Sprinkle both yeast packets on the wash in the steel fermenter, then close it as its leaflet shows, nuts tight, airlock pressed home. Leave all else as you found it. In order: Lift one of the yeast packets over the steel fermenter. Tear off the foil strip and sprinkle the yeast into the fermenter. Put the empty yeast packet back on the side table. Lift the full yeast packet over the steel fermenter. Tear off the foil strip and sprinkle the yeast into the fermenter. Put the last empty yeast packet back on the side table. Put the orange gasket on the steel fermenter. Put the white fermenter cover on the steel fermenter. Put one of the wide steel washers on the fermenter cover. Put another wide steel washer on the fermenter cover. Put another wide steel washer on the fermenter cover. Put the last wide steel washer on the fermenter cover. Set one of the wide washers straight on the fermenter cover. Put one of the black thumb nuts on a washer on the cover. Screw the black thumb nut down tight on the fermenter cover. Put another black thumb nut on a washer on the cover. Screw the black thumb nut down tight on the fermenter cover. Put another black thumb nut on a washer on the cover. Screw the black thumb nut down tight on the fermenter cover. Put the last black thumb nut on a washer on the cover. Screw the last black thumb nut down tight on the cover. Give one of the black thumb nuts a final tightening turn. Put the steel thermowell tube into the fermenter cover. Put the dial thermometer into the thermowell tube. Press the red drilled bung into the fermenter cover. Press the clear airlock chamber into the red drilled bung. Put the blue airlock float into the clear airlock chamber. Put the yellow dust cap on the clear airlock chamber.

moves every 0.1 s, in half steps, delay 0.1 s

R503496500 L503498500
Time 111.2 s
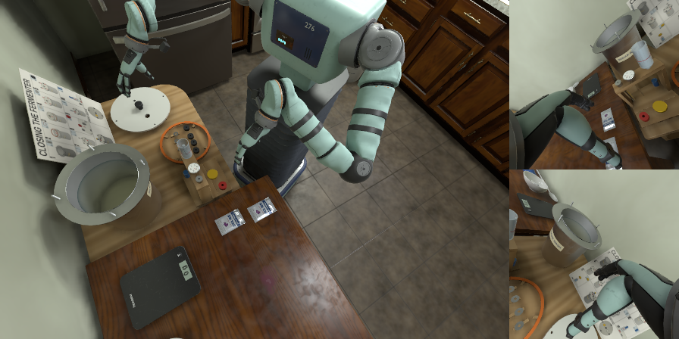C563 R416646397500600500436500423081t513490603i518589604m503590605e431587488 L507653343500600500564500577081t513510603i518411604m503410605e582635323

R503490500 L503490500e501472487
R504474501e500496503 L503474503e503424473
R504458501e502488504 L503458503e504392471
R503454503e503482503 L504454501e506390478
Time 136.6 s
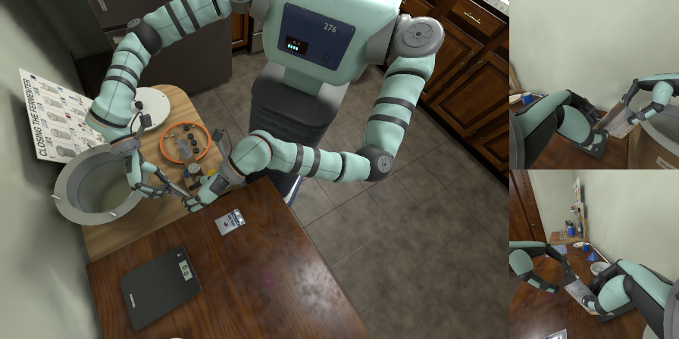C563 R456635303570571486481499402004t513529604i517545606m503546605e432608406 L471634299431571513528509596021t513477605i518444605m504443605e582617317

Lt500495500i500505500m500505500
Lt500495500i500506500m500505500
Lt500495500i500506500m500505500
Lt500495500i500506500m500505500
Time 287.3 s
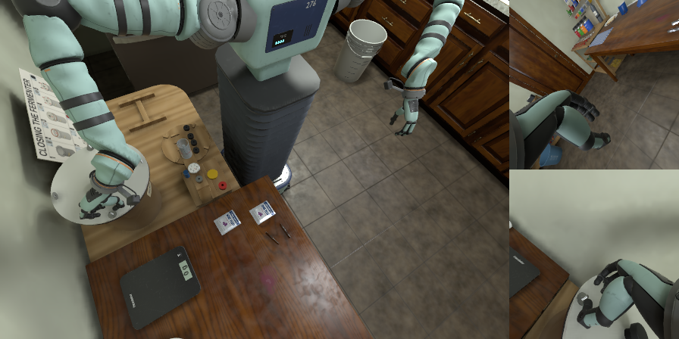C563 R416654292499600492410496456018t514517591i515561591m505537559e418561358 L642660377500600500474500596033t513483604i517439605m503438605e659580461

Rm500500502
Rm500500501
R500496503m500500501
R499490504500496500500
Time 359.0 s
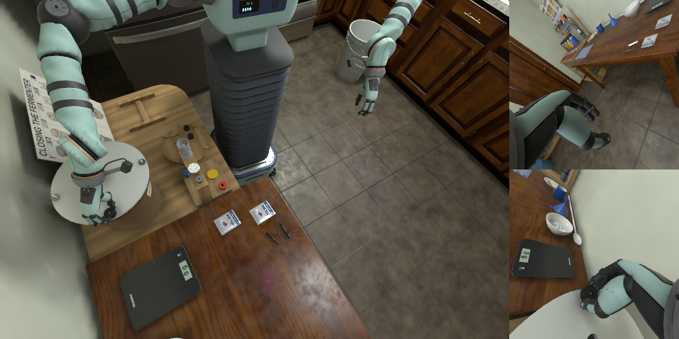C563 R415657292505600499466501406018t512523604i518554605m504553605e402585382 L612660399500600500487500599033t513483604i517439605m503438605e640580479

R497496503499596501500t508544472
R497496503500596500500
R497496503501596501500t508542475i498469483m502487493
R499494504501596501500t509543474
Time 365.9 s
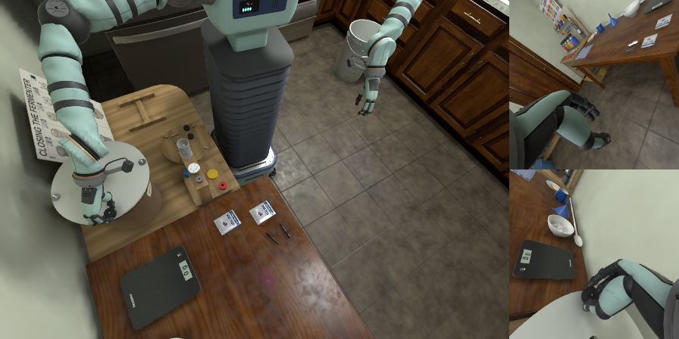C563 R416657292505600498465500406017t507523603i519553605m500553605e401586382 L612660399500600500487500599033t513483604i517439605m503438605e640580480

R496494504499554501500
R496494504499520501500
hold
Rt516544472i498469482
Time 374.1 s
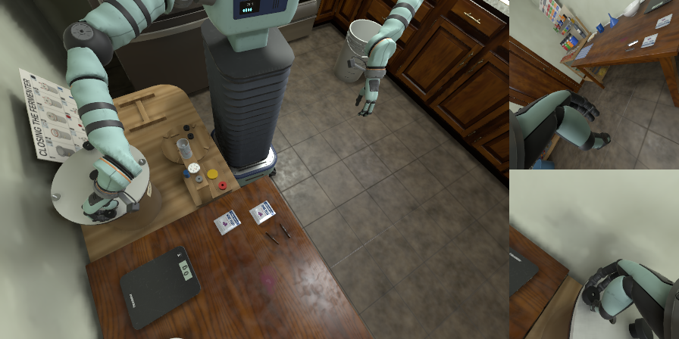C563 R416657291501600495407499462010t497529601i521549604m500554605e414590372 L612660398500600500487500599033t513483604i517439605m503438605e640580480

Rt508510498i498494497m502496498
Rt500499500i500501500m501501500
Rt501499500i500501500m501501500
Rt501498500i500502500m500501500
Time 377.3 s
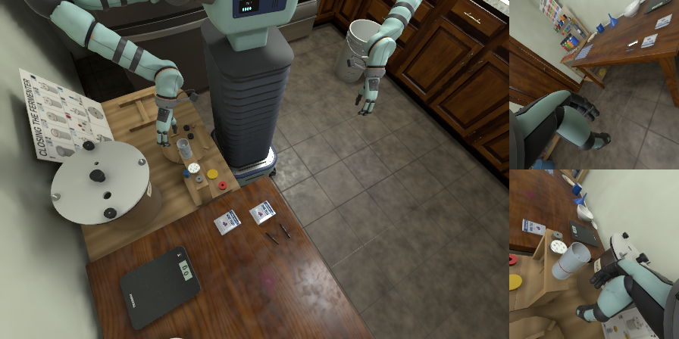C563 R442672365501600499471500404042t512512604i517567605m503567605e391581395 L612660399500600500487500599033t513483604i517439605m503438605e640580479

R504578576500480500500
R504578576501480501500
R507578576501480501500e509578508
R507576573500480500500e512574511
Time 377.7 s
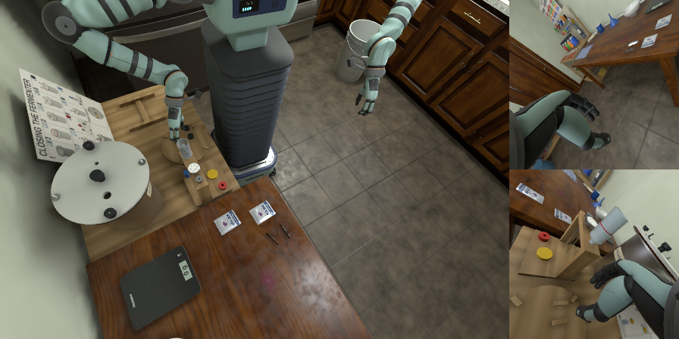C563 R443692383500600500487500401042t512512604i517567605m503567605e392601396 L612660399500600500487500599033t513483604i517439605m503438605e640580479

R505568566500482500500
R505556558500486500500
R504542544500490500500e500544527
R502526528501494501500e497528521
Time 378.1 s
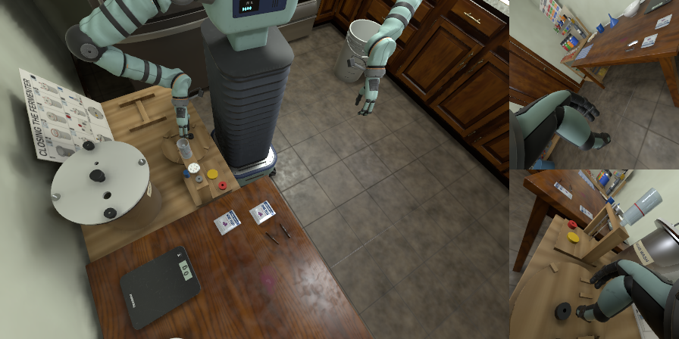C563 R445706397500600500500500400042t512512604i517567605m503567605e393614401 L612660399500600500487500599033t513483604i517439605m503438605e640580479

R499512513501496501500
hold
hold
hold
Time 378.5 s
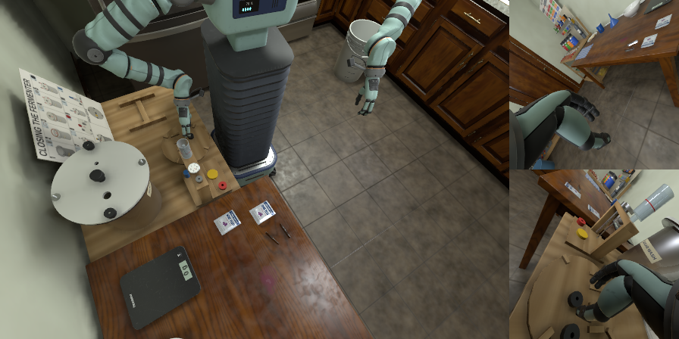C563 R445709399499600500502500400042t512512604i517567605m503567605e393616402 L612660399500600500487500599033t513483604i517439605m503438605e640580479

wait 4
R500498500
hold
hold
R499500501
R500512500
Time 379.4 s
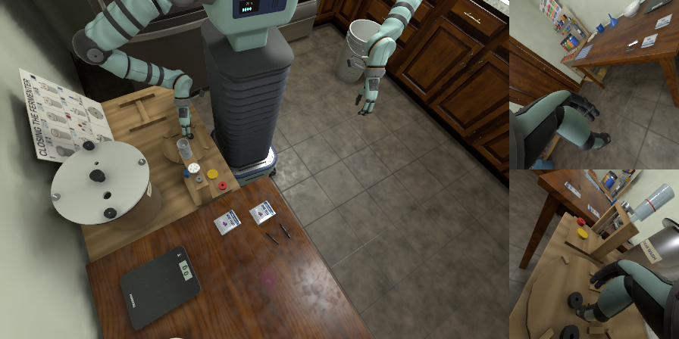C563 R445709399499600500502500400042t512512604i517567605m503567605e393616402 L612660399500600500487500599033t513483604i517439605m503438605e640580479

R500524500500500497500
R500530500
R500530500e504522517
R500526500
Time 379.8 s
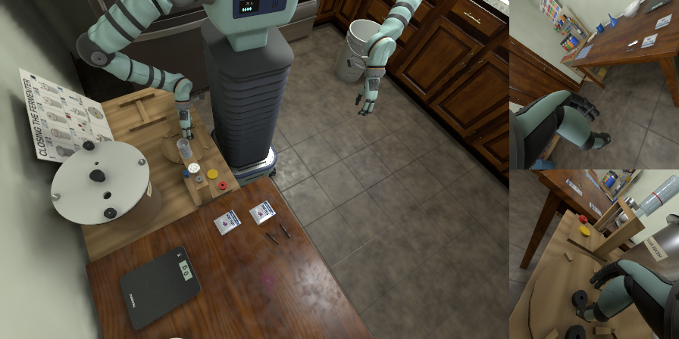C563 R445714399500600500502500400042t512512604i517567605m503567605e395619402 L612660399500600500487500599033t513483604i517439605m503438605e640580479

R497522503
R499512501
hold
hold
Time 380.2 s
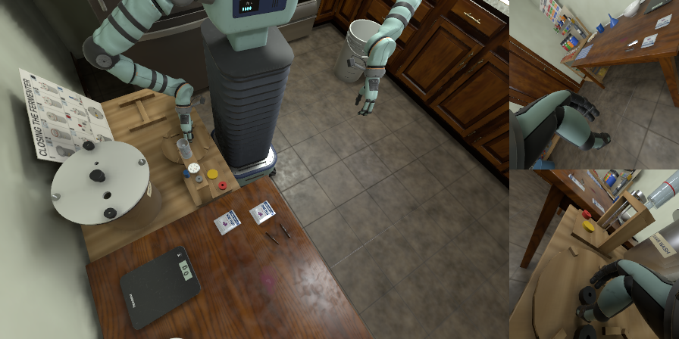C563 R445719399500600500502500400042t512512604i517567605m503567605e395623405 L612660399500600500487500599033t513483604i517439605m503438605e640580479

hold
Rt500505500i500495500m500495500
hold
Rm500495500
Rt500504500i500496500m500495500
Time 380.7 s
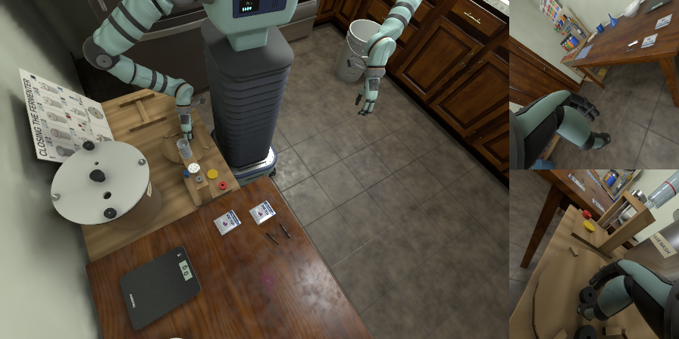C563 R445719399500600500502500400034t513516604i517562605m503562605e395623405 L612660399500600500487500599033t513483604i517439605m503438605e640580479

Rt500504500i500496500m500495500
Ri500496500m500495500
Rt500504500i500496500m500495500
Rt500504500i500496500m500495500
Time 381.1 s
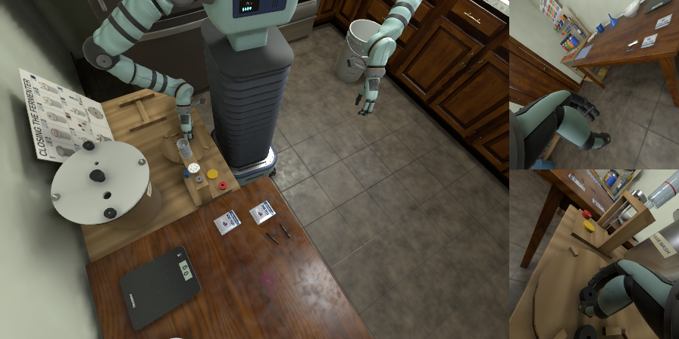C563 R445719399500600500502500400026t513519604i517558605m503557605e395623405 L612660399500600500487500599033t513483604i517439605m503438605e640580479

Rt500504500i500496500m500495500
Rt500499500i500498500m500501500
Rt500505499m500499499
Rt501511498i500496499m500498499
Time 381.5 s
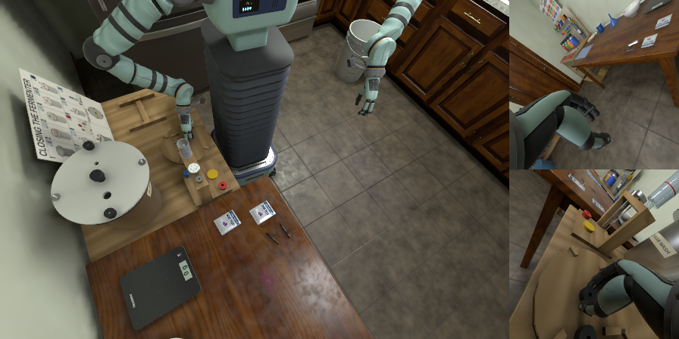C563 R445719399500600500502500400023t513520605i517556605m503555605e395623405 L612660399500600500487500599033t513483604i517439605m503438605e640580479

Rt501515496i500493498m500495498
hold
R500488503t501511497i500492498m500495499
R500472503t501508498i500493498
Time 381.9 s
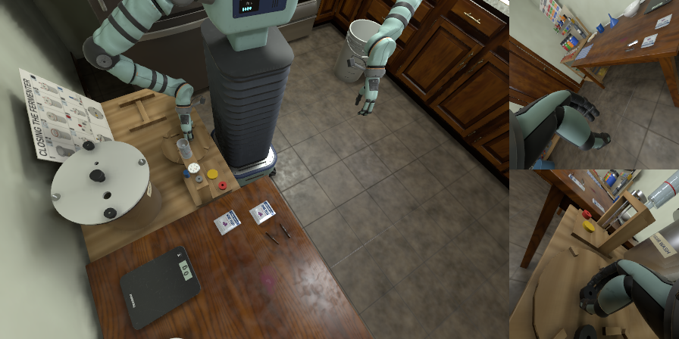C563 R445719399500600500502500400020t513523604i518556605m503555605e395623405 L612660399500600500487500599033t513483604i517439605m503438605e640580479

R496454496
R492436488500498500500
R486424471500494500500t500510498
R478420453499488499500t500512497i499493498e477402474
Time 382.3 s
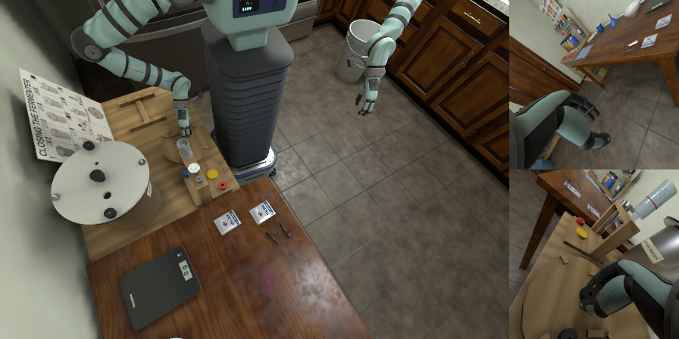C563 R444708397500600501504501400020t513522604i518556605m503554605e392615404 L612660399500600500487500599033t513483604i517439605m503438605e640580479

R470420441499486499500t501513497i499492498
R467420438500486500500t501514496m501495498
R470418438500484500500
R471418436500484500500
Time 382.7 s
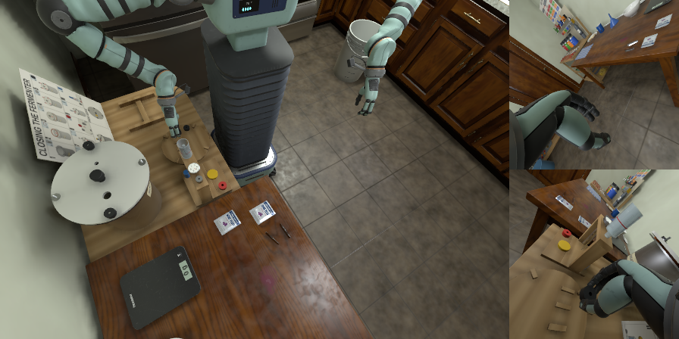C563 R437688382501600501516500401020t513522604i517556605m503554605e387586401 L612660399500600500487500599033t513483604i517439605m503438605e640580479

R475420438500482500500i500491498
R482418436499478499500
R492418434499476499500
R499420432500474500500
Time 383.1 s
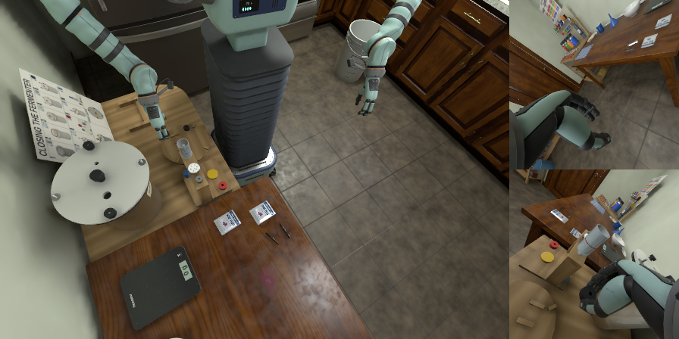C563 R433671367500600500532500405020t513522604i518555605m504554605e387566407 L612660399500600500487500599033t513483604i517439605m503438605e640580479

R506424433500472500500
R512430438500470500500
R517436442500470500500
R517444451500474500500
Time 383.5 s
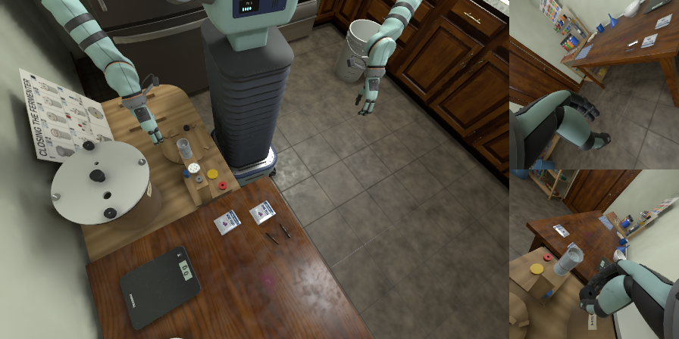C563 R435656353500600501551501414020t513522604i518555605m504554605e389559410 L612660399500600500487500599033t513483604i517439605m503438605e640580479

R516452458499478499500
R515456462499480499500
R506460460500478500500
R495464455500472500500
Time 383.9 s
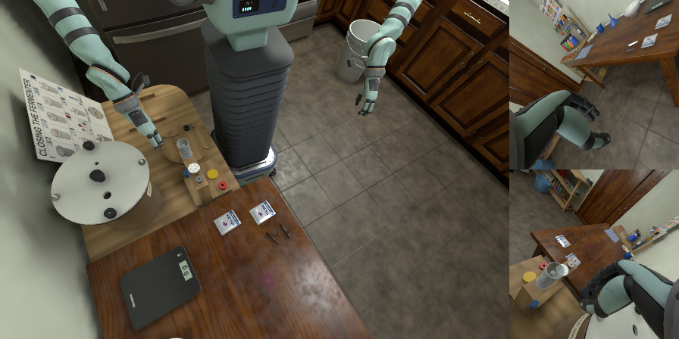C563 R438648345500600501563501422020t513522604i518555605m504554605e390557408 L612660399500600500487500599033t513483604i517439605m503438605e640580479

R481474456499470499500
R462492461499470499500
R454504470499474499500
R461508481499482499500
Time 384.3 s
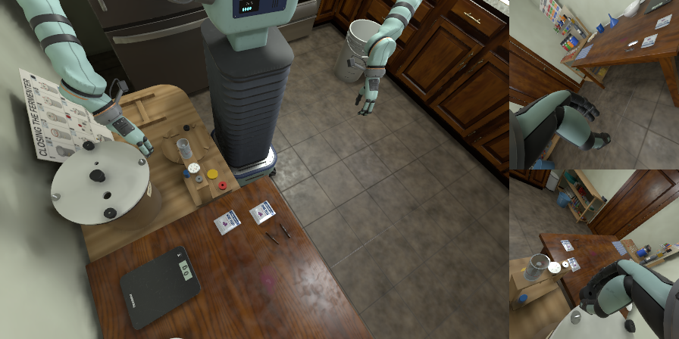C563 R431645334500600500579500439020t513522604i518555605m504554605e389564405 L612660399500600500487500599033t513483604i517439605m503438605e640580479

R474506490500490500500
R487500496
hold
hold
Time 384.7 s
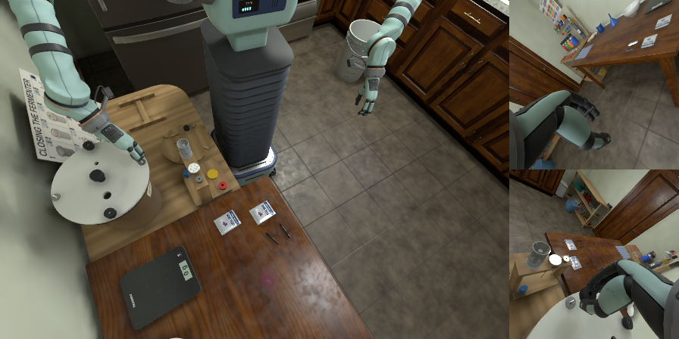C563 R427646332501600501582500443020t513522604i518555605m504554605e389566404 L612660399500600500487500599033t513483604i517439605m503438605e640580479

hold
Rt502513497i499491497
R500498503500498500500
hold
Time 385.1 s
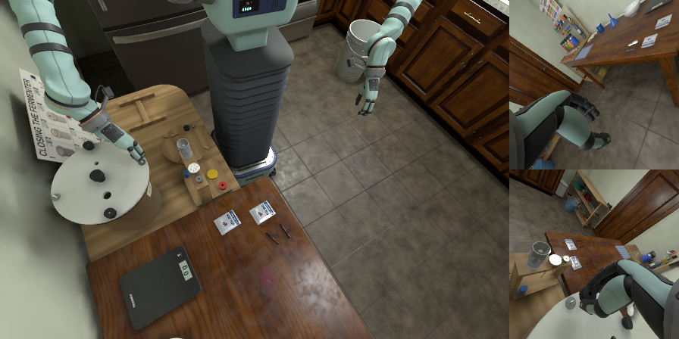C563 R427646333500600501582500443020t513522604i518555605m504554605e389566404 L612660399500600500487500599033t513483604i517439605m503438605e640580479

hold
R499506504
R496516507
R496520507
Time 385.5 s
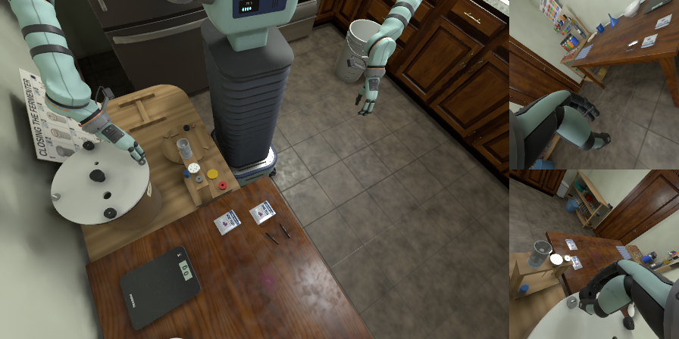C563 R427648333500600501583500443020t513522604i517555605m504553605e389566404 L612660399500600500487500599033t513483604i517439605m503438605e640580479

R499520504
R499514501
R499510501
R500506503
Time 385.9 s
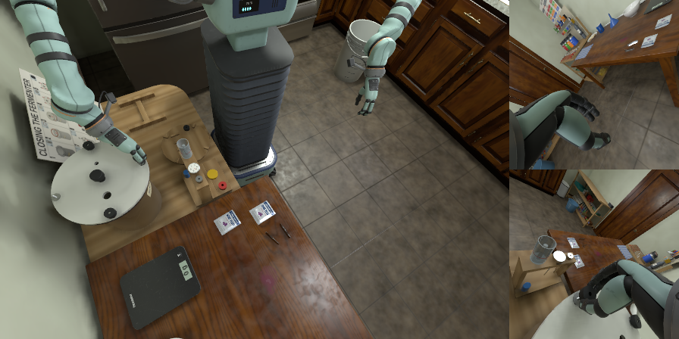C563 R427652333500600501583500444020t513522604i517555605m504553605e389568403 L612660399500600500487500599033t513483604i517439605m503438605e640580479

R500504503
R500502503
hold
hold
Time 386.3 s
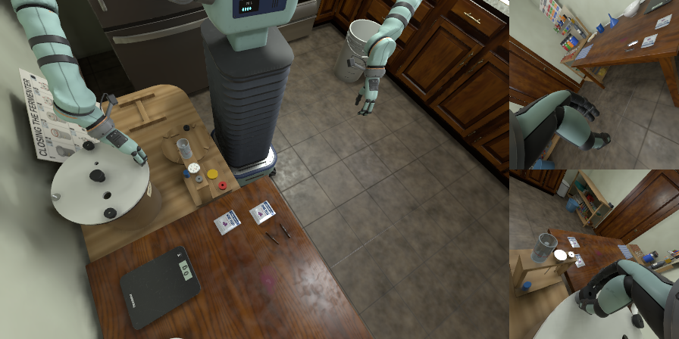C563 R427653333500600501583500444020t513522604i517555605m504553605e388569402 L612660399500600500487500599033t513483604i517439605m503438605e640580479

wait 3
R502496504
hold
hold
R500502503
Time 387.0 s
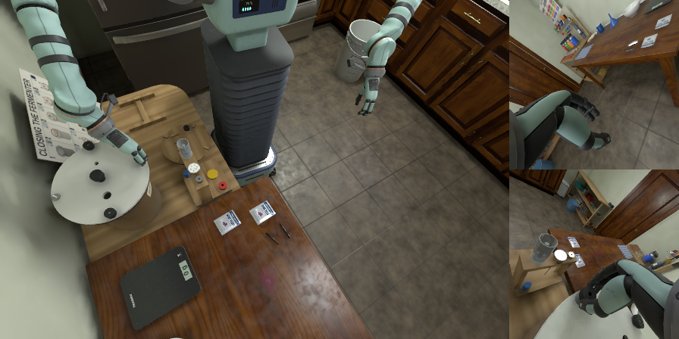C563 R427653333500600501583500444020t513522604i517555605m504553605e389569402 L612660399500600500487500599033t513483604i517439605m503438605e640580479

R500508503
hold
hold
hold
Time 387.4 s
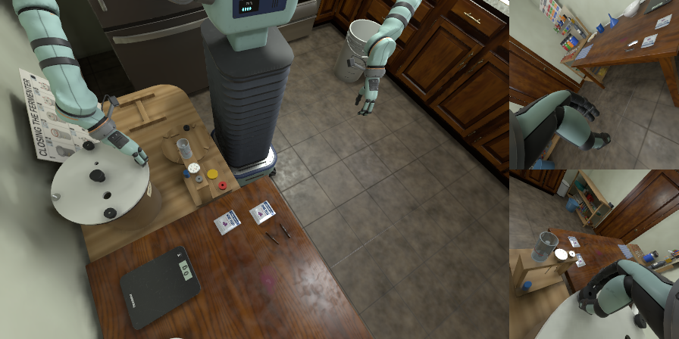C563 R427655333500600501582500443020t513522604i517555605m504553605e388570402 L612660399500600500487500599033t513483604i517439605m503438605e640580479

Rt500511497i500494498m500497499
Rt500504499i500498499m500499499
Rt500499500i500501500m500501500
Rt501498500i500501500m500501500
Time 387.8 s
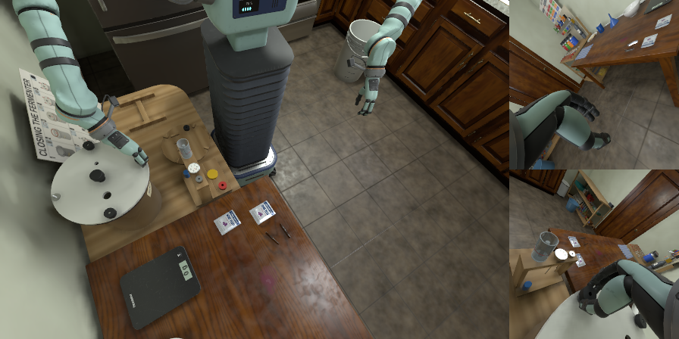C563 R427655333500600501583500443021t513521604i518556605m504554605e388570402 L612660399500600500487500599033t513483604i517439605m503438605e640580479

Rt501498500i500502500m500502500
Rt501498500i500502500m500502500
Rt500495500i500505500m500507500
Rt500492500i500509500m500510500
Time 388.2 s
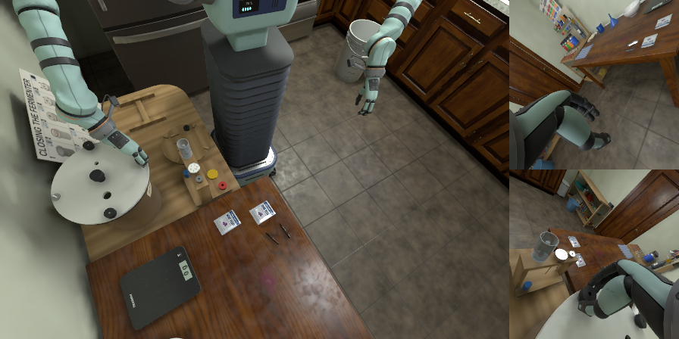C563 R427655333500600501583500444025t513519604i518558605m503556605e388570402 L612660399500600500487500599033t513483604i517439605m503438605e640580479

Rt499494500m500509500
hold
hold
hold
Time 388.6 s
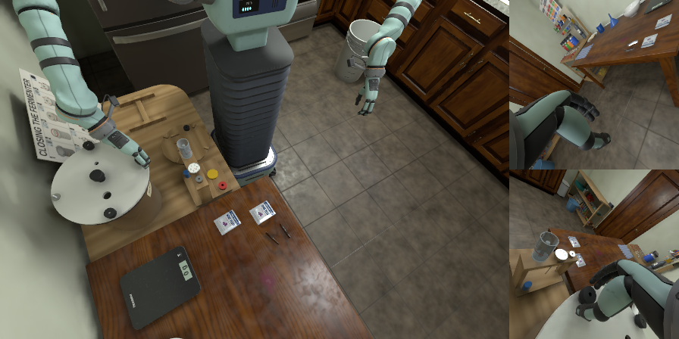C563 R427655333500600501583500443041t513512605i518567605m503566605e388570402 L612660399500600500487500599033t513483604i517439605m503438605e640580479

R501498501
R510498495
R518498492
R524498500
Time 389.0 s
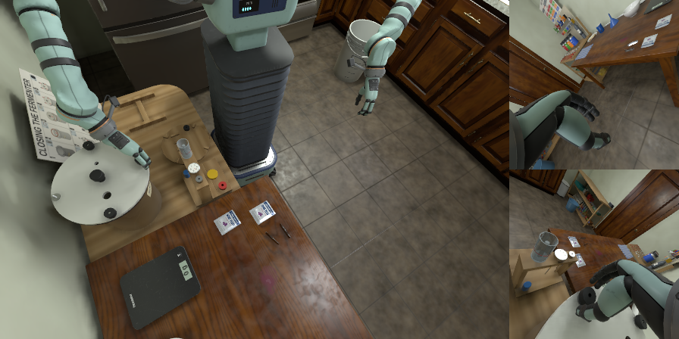C563 R428655333500600501583500444042t513512605i518567605m503567605e389571402 L612660399500600500487500599033t513483604i517439605m503438605e640580479

R528498511
R529498507
R531498496t502505500
R525496482t502507500
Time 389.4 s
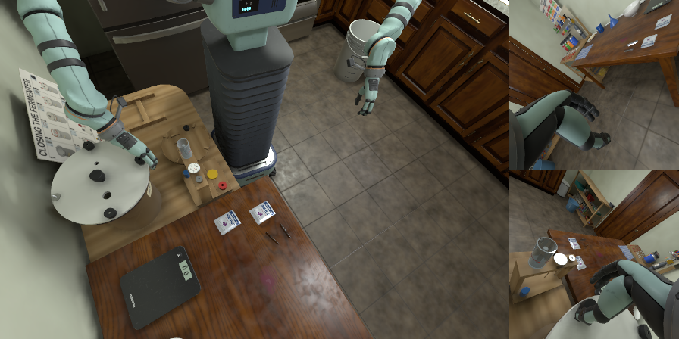C563 R432655333500600501582500443047t512507604i518567605m503567605e389572401 L612660399500600500487500599033t513483604i517439605m503438605e640580479

R516496474t500508500
R500496470t498509500
R486498474t494507499
R474500482t493503499
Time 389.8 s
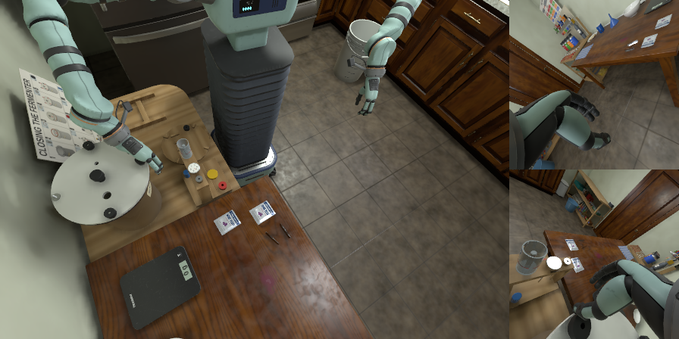C563 R436655329500600501582500443040t519514605i518567605m503567605e390576398 L612660399500600500487500599033t513483604i517439605m503438605e640580479

R467500495t492498500
R468498512t493495500
R474498523t496491501
R486498530t499488501
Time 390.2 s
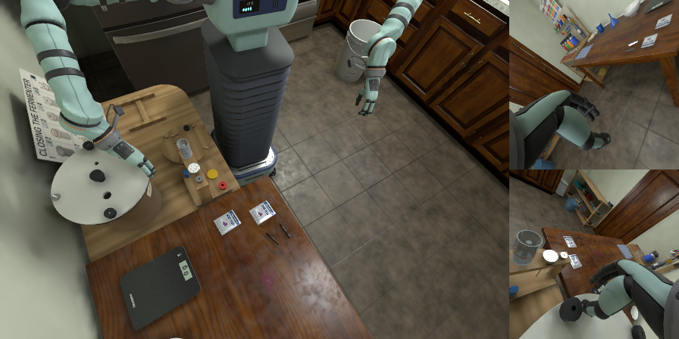C563 R430655327500600501582500443032t508522603i518567605m503567605e389575399 L612660399500600500487500599033t513483604i517439605m503438605e640580479

R499498534t502487501
R512498532t507490501
R524498524t509494501
R530498508t509499501
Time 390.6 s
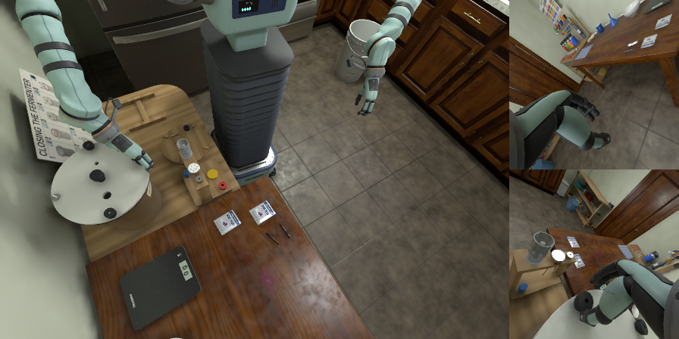C563 R430655332500600500583500444046t505508604i518567605m503567605e389572401 L612660399500600500487500599033t513483604i517439605m503438605e640580479

R531496496t508502501
R522496482t505504501
R511498475t502507500
R497496473t499507500
